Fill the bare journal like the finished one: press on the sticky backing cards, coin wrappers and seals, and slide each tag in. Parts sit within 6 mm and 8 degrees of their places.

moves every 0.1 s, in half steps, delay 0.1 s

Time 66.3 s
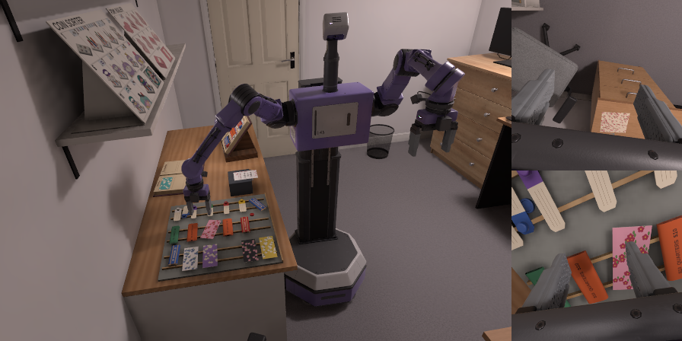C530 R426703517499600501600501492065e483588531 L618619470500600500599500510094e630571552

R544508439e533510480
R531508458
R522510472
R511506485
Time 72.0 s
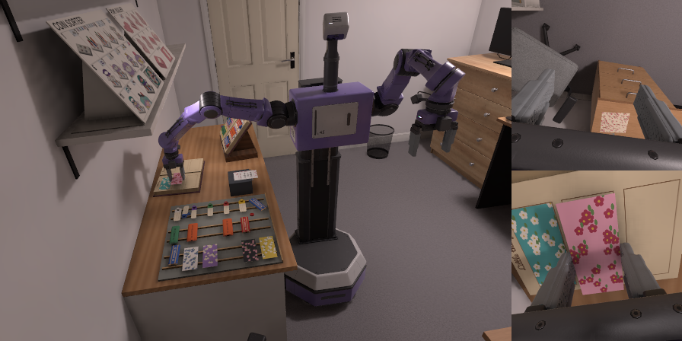C530 R380708601500600500600500508053e442604572 L618619470500600500599500510094e630571552

R500520500
R500512500
R500506500
R500504500500500500510
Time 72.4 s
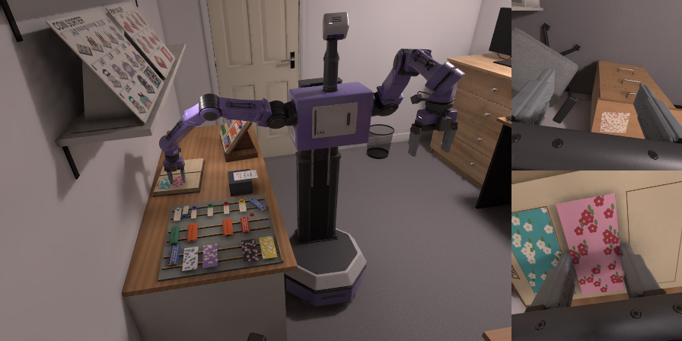C530 R380712601500600500600500508053e441606573 L618619470500600500599500510094e630571552

R500502500500500500504
R500500500
R502496500
R500492502
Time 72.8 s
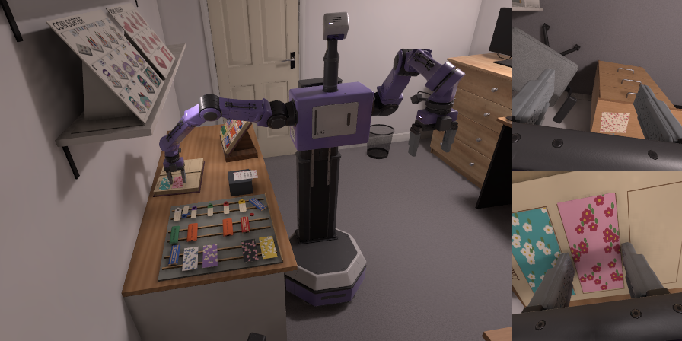C530 R380712601500600500600500508057e441606573 L618619470500600500599500510094e630571552

R500490506e501502492
R499492512e499508492
hold
hold
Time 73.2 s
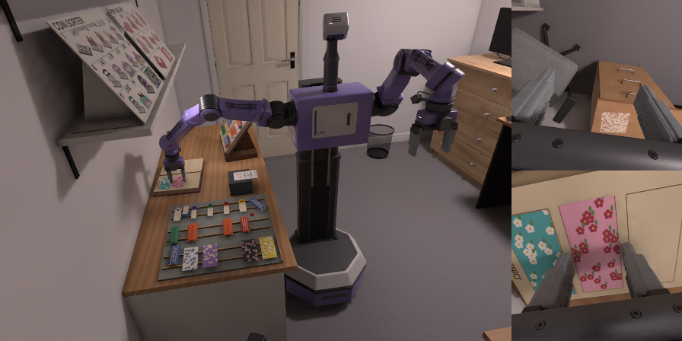C530 R380710603500600500600500508057e441607572 L618619470500600500599500510094e630571552

hold
R500500502500500500478
hold
hold
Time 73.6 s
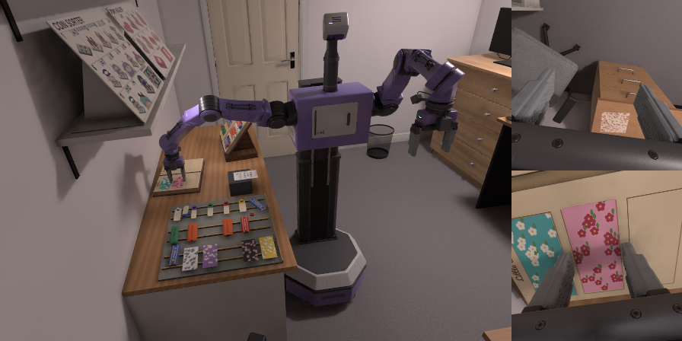C530 R380711603500600500600500508035e441607572 L618619470500600500599500510094e630571552

hold
hold
R502506500
R502512500
R502512500
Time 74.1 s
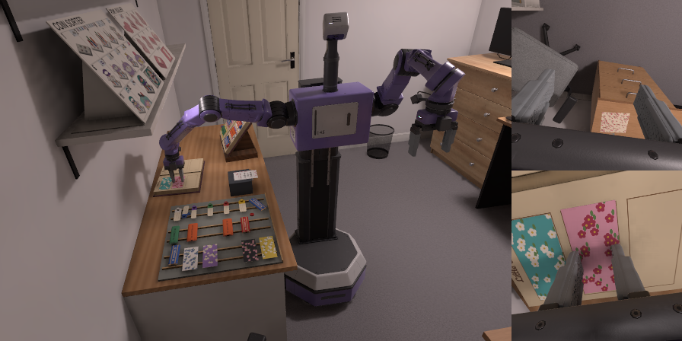C530 R380712603500600500600500508035e441607572 L618619470500600500599500510094e630571552

R500508500
hold
hold
hold
R500490500
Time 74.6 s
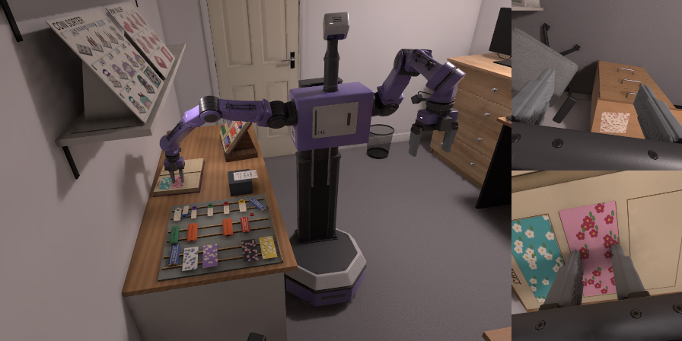C530 R380712603500600500600500508035e441608572 L618619470500600500599500510094e630571552

R502476496500500500530
R515458483
R534450464
R556456438
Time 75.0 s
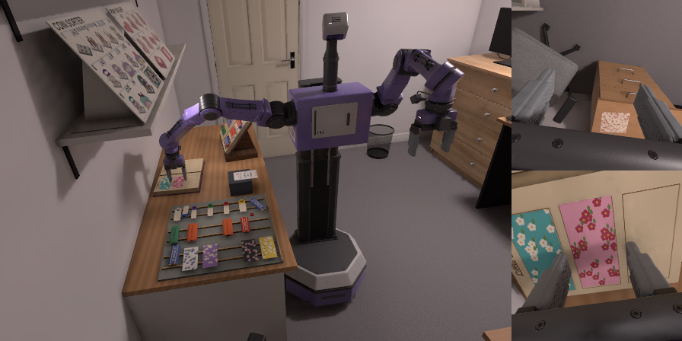C530 R382706600500600500600500508065e443602569 L618619470500600500599500510094e630571552

R573470417
R582486406
R586494402500498498500
R586498402
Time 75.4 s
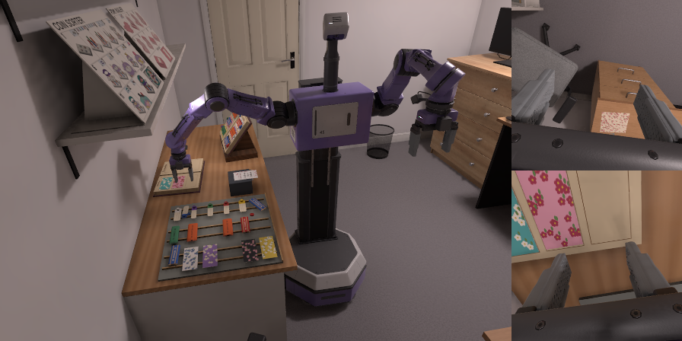C530 R396702584499600500600501508065e453590559 L618619469500600500599500510094e630571552

R588500402e561462448
R588500402e563468448
R588500404500498498500e563472450
R586500402e565472456
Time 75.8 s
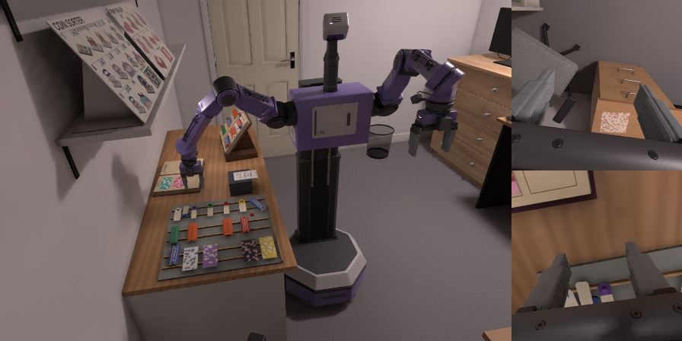C530 R412702566499600500600501509065e464583550 L618619470500600500599500510094e630571552

R586500404e565476460
R586500404e570480461
R586500404e572484461
R586500402500498500500e574488463
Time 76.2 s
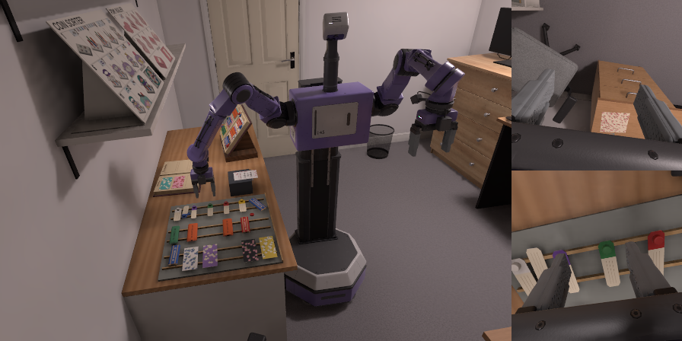C530 R428702549500600500600500509065e477579542 L618619470500600500599500510094e630571552

R584500402e576492465
R586498402e578496467
R584498404498498498500e578500471
R586500404
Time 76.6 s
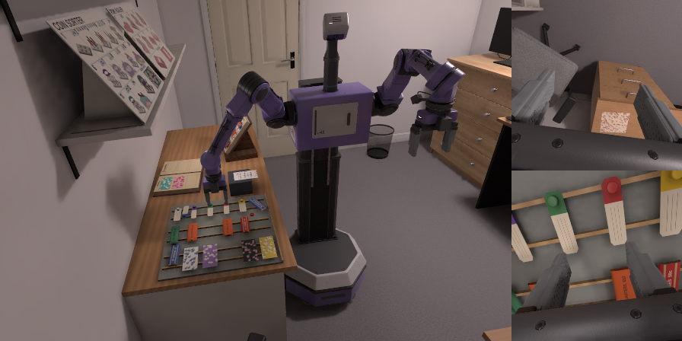C530 R443702530499600501599501510065e492578536 L618619469500600500599500510094e630571552

R586500404
R586500402
R584500402e579514481
R584498402e577520483
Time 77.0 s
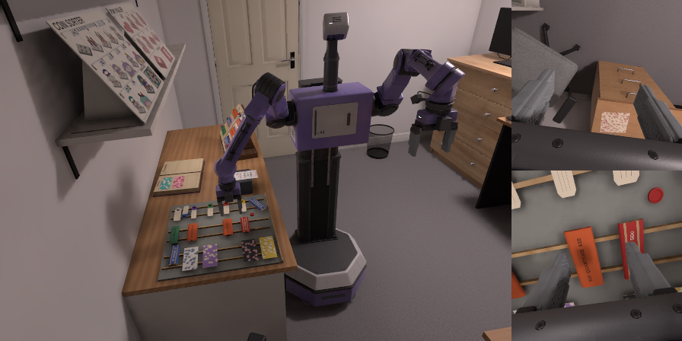C530 R459702513500600500599500511065e507580531 L618619470500600500599500510094e630571552

R586500402500498500500e575522485
R586500402e567524487
R584500404e559526490
R578502411498498498500e551530491
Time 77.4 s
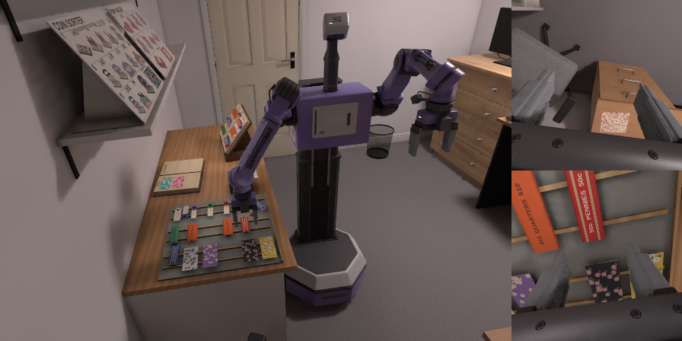C530 R475702495499600501599501511065e520585529 L618619470500600500599500510094e630571552

R573504417
R561506430
R550508442
R535508460
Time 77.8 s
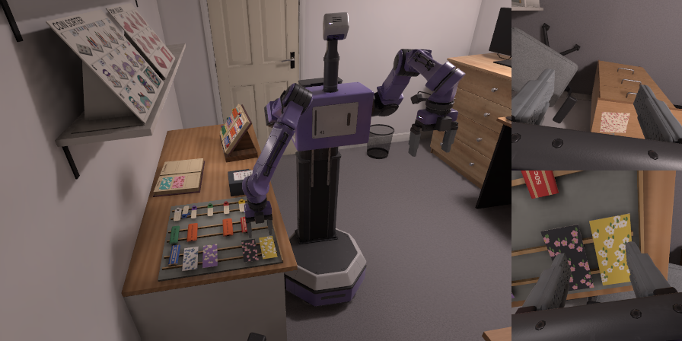C530 R487703481500600500599500512065e527590527 L618619469500600500599500510094e630571552

R522510474
R511506485
hold
hold
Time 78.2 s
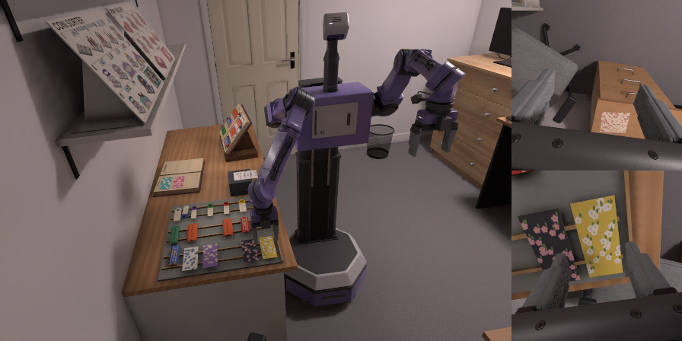C530 R490705478500600500599500512065e527592526 L618619470500600500599500510094e630571552

hold
R502518502500500500494
R504538504
R504548504
R502544502
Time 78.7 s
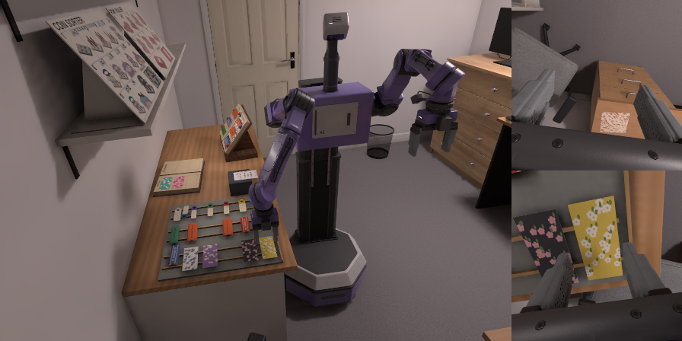C530 R491709478500600500599500512059e527595525 L618619470500600500599500510094e630571552

R502532502
R500522502
R500510500
R500506500
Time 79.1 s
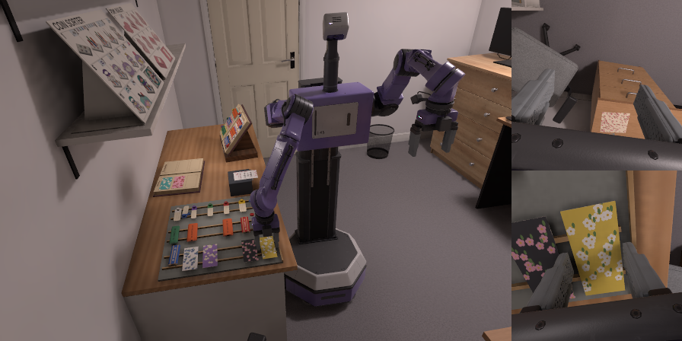C530 R491714478500600500599500512059e526598523 L618619470500600500599500510094e630571552

hold
hold
R500500500500500500491
hold
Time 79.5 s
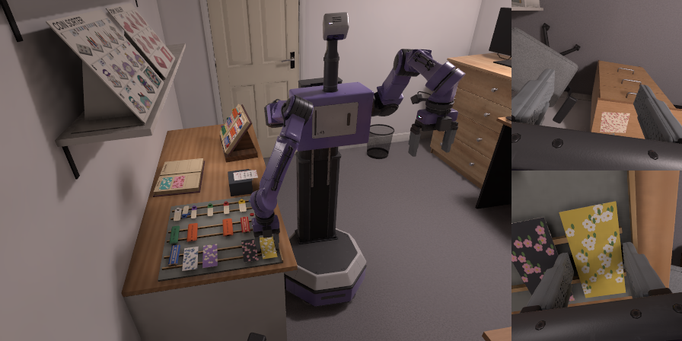C530 R491715478500600500599500512059e526598523 L618619469500600500599500510094e630571552

hold
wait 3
R500486500e510494505
R498470502
R491450513
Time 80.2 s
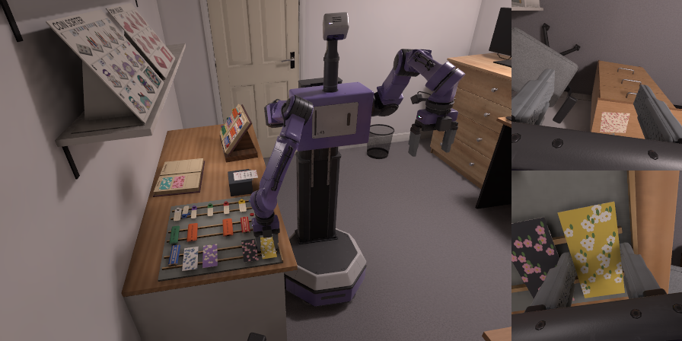C530 R491714478500600500599500512053e527597524 L618619469500600500599500510094e630571552

R480442529
R460446557
R441458578e480448525
R430476593
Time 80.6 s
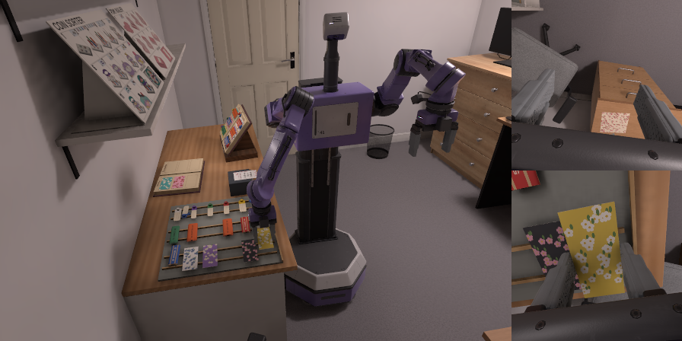C530 R486704485500600500599500512053e525588528 L618619470500600500599500510094e630571552

R426490597502502500500
R427498599
R427500599e443472512
R427500599500502502500e441476512
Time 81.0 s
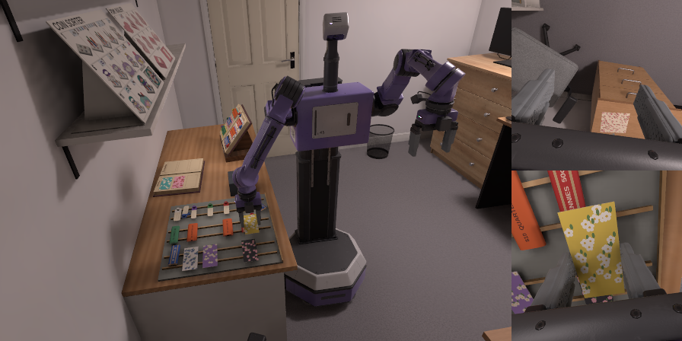C530 R472702502501600500599500511053e515581531 L618619470500600500599500510094e630571552

R427500599e435478514
R427500599e429480517
R427500599502502500500e425484521
R427500599e423488523
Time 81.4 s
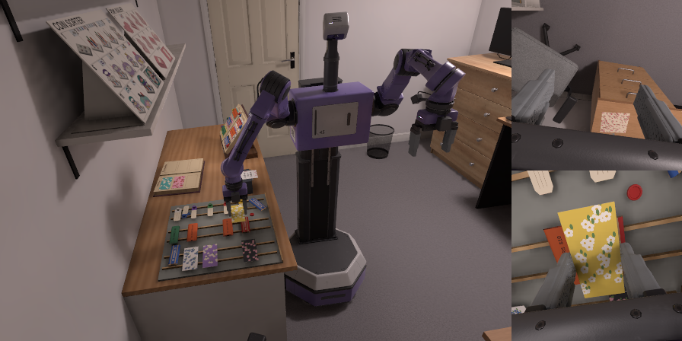C530 R459702521500600499599500511053e502577534 L618619470500600500599500510094e630571552

R427500599e424490527
R425500599e424494529
R427500599500502502500e424498533
R427498599e426500535
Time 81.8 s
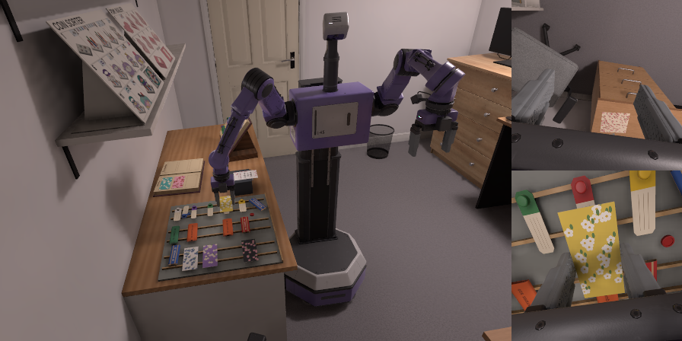C530 R445702539500600500600500510053e487576540 L618619470500600500599500510094e630571552

R427498599e428504537
R425498599e430508539
R425500599500502500500e432514539
R427500599
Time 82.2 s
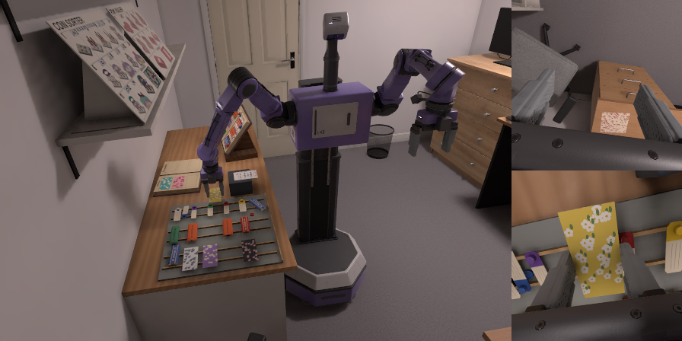C530 R431702557500600499600500509053e474577548 L618619470500600500599500510094e630571552

R426500597
R426500597502502502500
R426500597
R425500599
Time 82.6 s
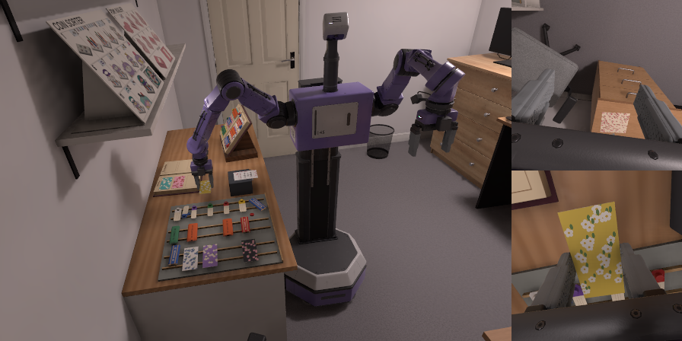C530 R418702575500600500600500508053e462581556 L618619470500600500599500510094e630571552

R426502597e445536542
R430504593500502500500e449540540
R438508584e452542535
R447510572e460544527
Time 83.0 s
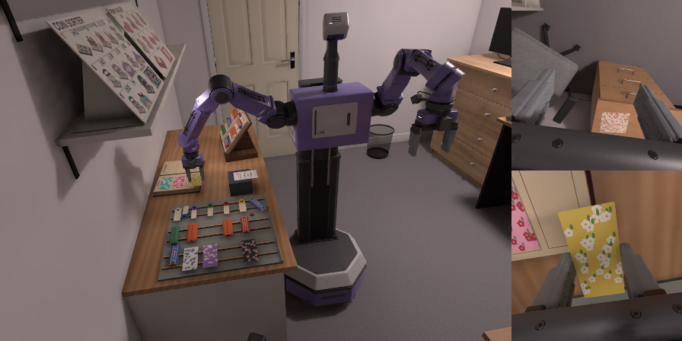C530 R404703593501600500600499507053e452588563 L618619470500600500599500510094e630571552

R458512557e467544514
R471514540
R480514525
hold
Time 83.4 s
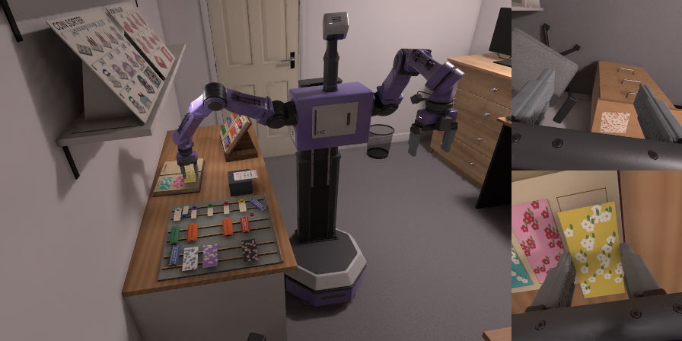C530 R397705603501600500600499507053e447595566 L618619470500600500599500510094e630571552

R496504504
hold
hold
hold
R502510500
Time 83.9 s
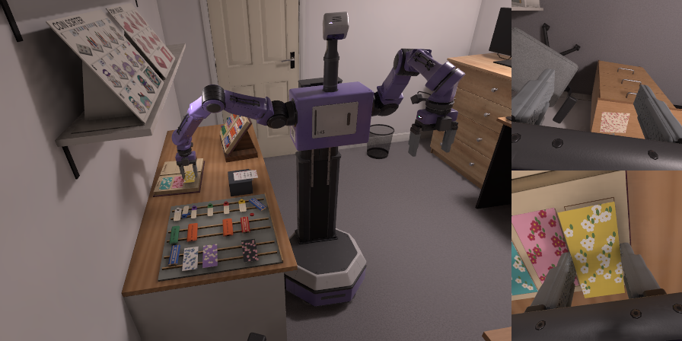C530 R396706604500600500600500507053e447595567 L618619470500600500599500510094e630571552

R504520500500502502500
R504526500
R502524500
R500518500
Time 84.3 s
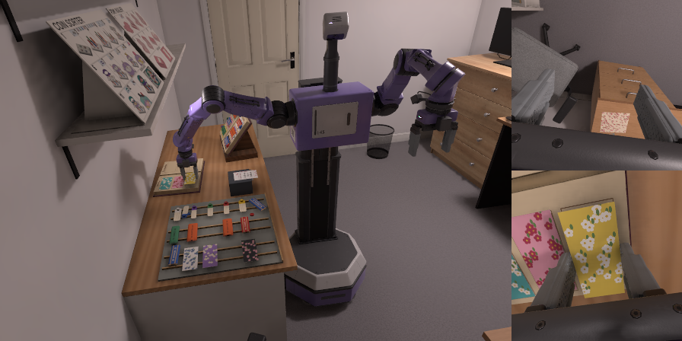C530 R397709603499600500600501506053e446597567 L618619470500600500599500510094e630571552

R500512500
R500506500
R500504500500500500504
hold
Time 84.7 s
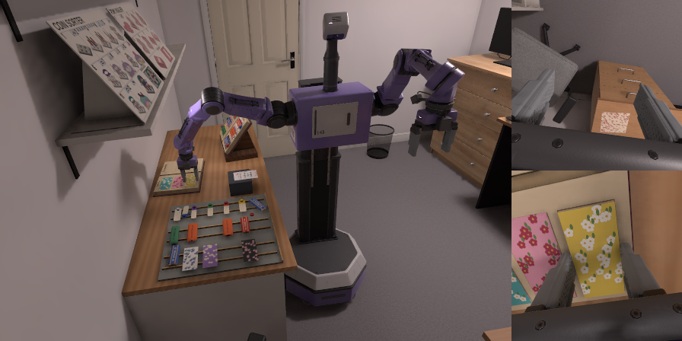C530 R397712603499600500600501506054e445598568 L618619470500600500599500510094e630571552

R500500500
R500494502
R500490502
R502490500
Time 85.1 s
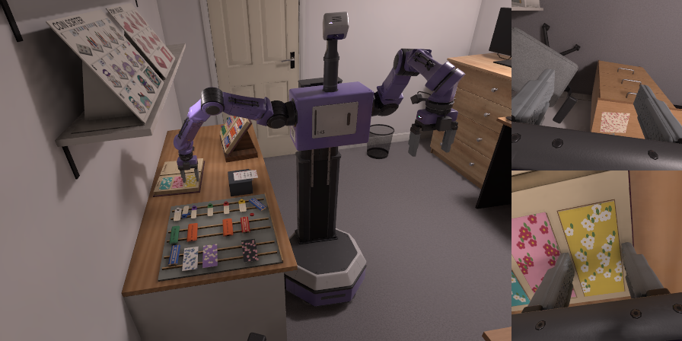C530 R397711604499600500600501506057e445598568 L618619470500600500599500510094e630571552

R502494500
hold
hold
R500498500500500500479
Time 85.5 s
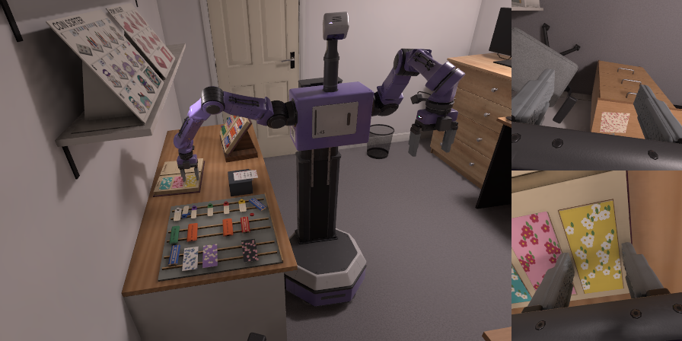C530 R397710604499600500600501506057e445597568 L618619470500600500599500510094e630571552

hold
hold
hold
R500504500
R500510500
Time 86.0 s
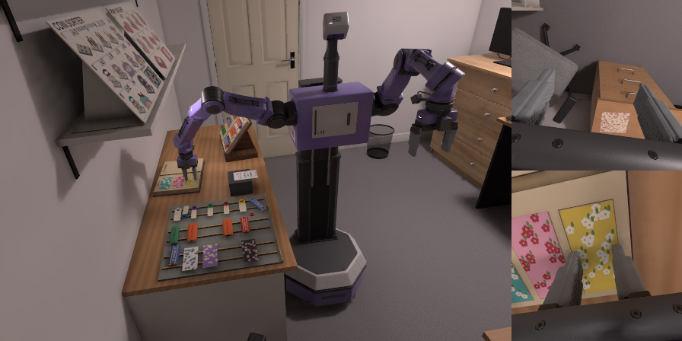C530 R397710604499600500600501506036e446597568 L618619470500600500599500510094e630571552

R500514500
R500510500
R500506500
hold
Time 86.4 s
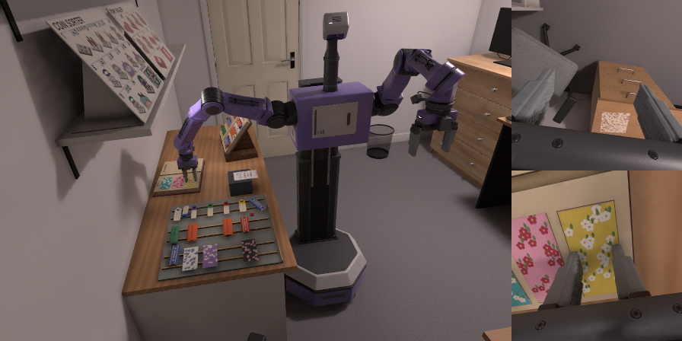C530 R397712604500600500600500506036e445598568 L618619470500600500599500510094e630571552

hold
hold
R500490500
R502474496500500500530
R505458480
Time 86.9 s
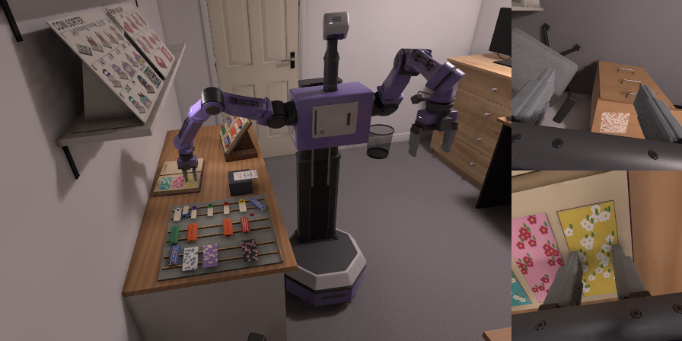C530 R397710603500600500600500506038e446597568 L618619470500600500599500510094e630571552

R513452457
R523458426
R531470400500498500500e549462447
R536484385e550470440
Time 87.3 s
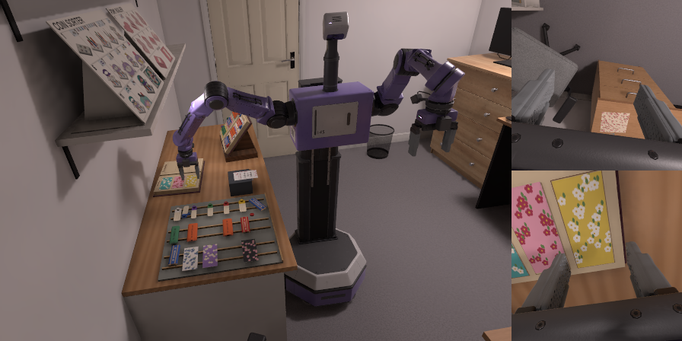C530 R400703592499600500600501506066e452589561 L618619470500600500599500510094e630571552

R536494381500498498500
R536498379
R536500381
R538500381500498500500
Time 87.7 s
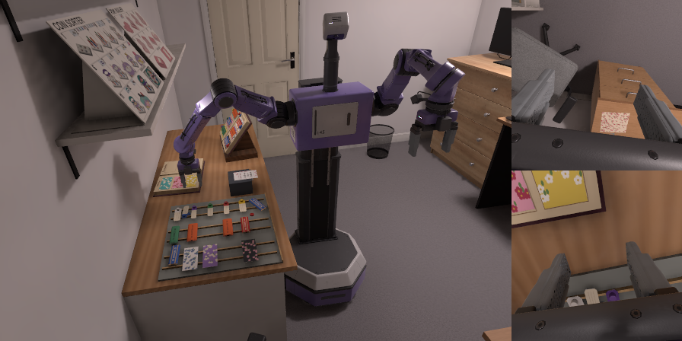C530 R407702570500600500600500507066e461586551 L618619470500600500599500510094e630571552

R538500381e551498448
R536500379e553502448
R536500379e551506450
R536500381498498500500e549508455
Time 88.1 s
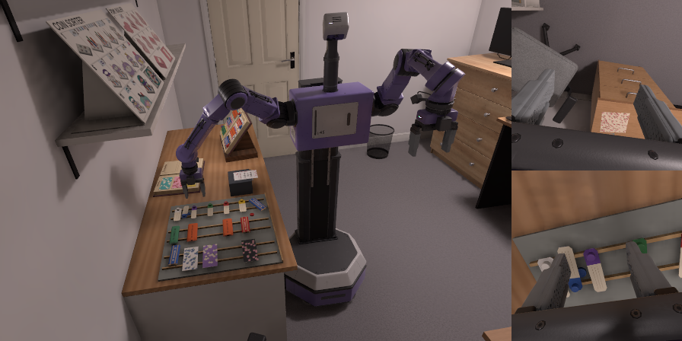C530 R414702548499600501600501508066e471586541 L618619469500600500599500510094e630571552

R536500381
R536500381
R536500381500498498500
R536500381e544522463
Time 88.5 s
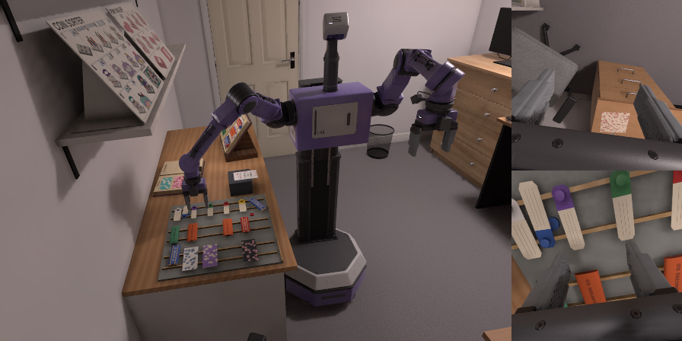C530 R420702526499600500600501509066e480588534 L618619470500600500599500510094e630571552

R536500381e544526463
R536500379498498500500e542528465
R536500379
R536500381
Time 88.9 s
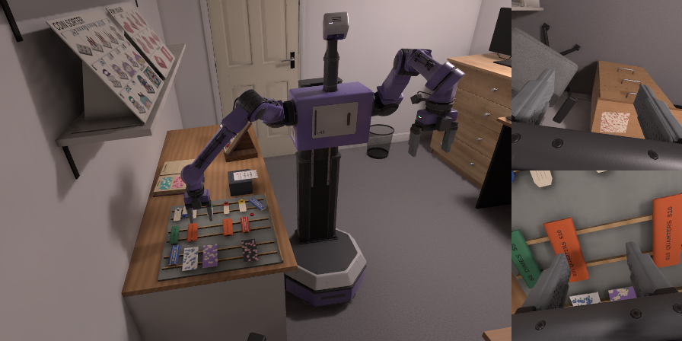C530 R427702504500600500600500510066e487593527 L618619469500600500599500510094e630571552

R536500383
R535502389500498500500
R531504398e515546479
R526506414e511542483
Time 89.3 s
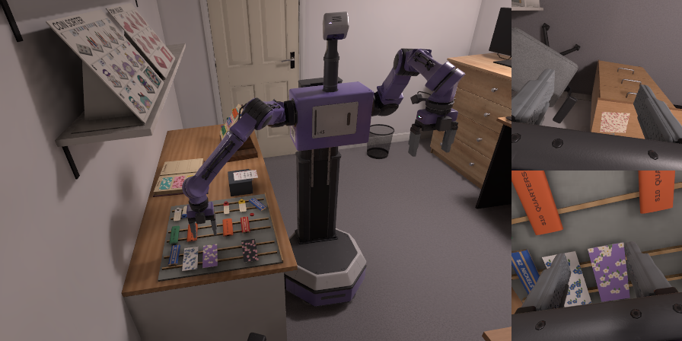C530 R433703483500600501599500511066e491601523 L618619470500600500599500510094e630571552

R523508430e505540486
R515508451e501530490
R510508467
R505506482
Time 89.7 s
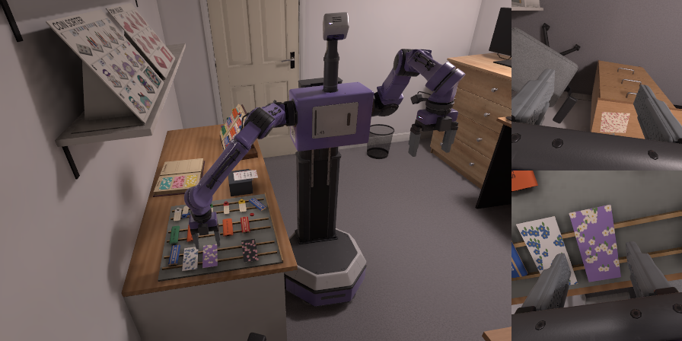C530 R437704473500600501599500511066e491607520 L618619469500600500599500510094e630571552

hold
hold
hold
R498518502498498500496
R498536502500496500500
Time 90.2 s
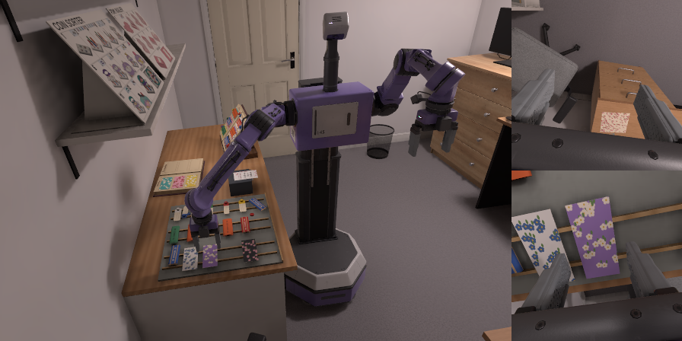C530 R437705472500600500599500511066e491608520 L618619470500600500599500510094e630571552

R498548502
R498544500500498500500
R500532500
R500520500
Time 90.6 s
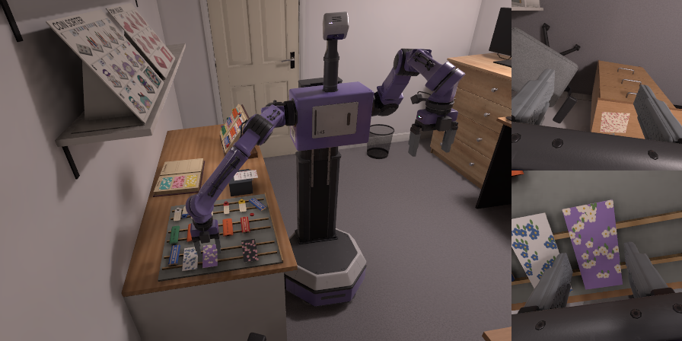C530 R437713472500600500599500513062e489613520 L618619469500600500599500510094e630571552

R500510500
R500506500
hold
R500502500
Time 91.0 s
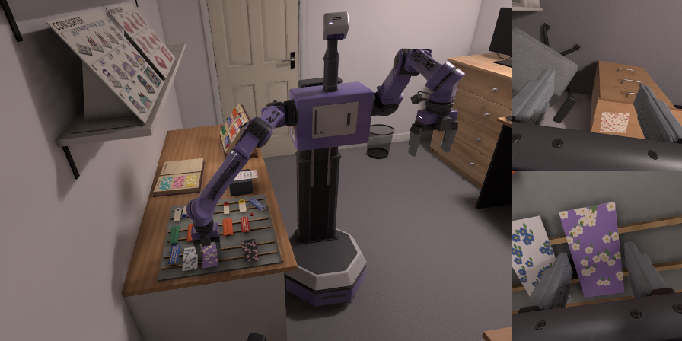C530 R437715472500600500599500513062e489615520 L618619470500600500599500510094e630571552

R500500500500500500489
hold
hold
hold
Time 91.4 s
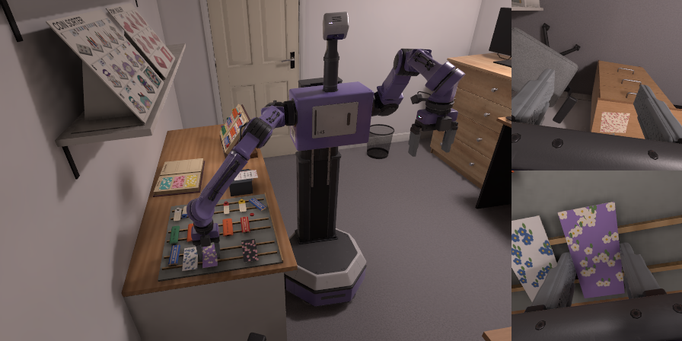C530 R437715472500600500599500513053e489615520 L618619470500600500599500510094e630571552

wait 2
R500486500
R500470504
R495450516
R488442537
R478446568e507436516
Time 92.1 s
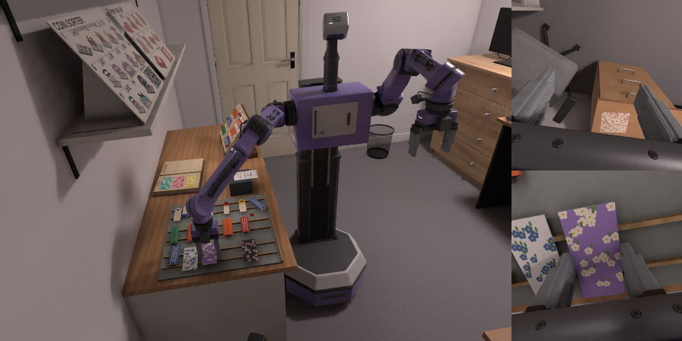C530 R436709473500600500599500513053e490608521 L618619469500600500599500510094e630571552

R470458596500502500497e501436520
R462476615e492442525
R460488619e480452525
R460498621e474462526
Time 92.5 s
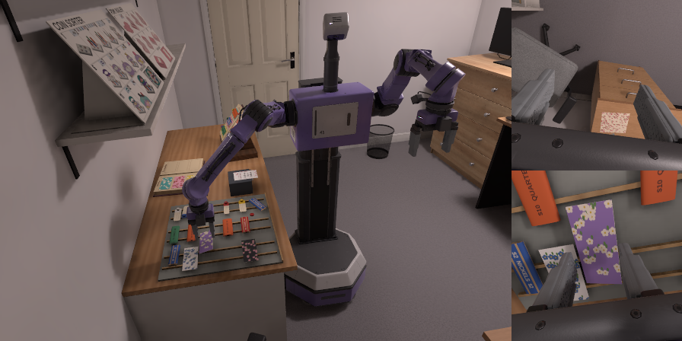C530 R430702490500600499599501512051e489596525 L618619470500600500599500510094e630571552

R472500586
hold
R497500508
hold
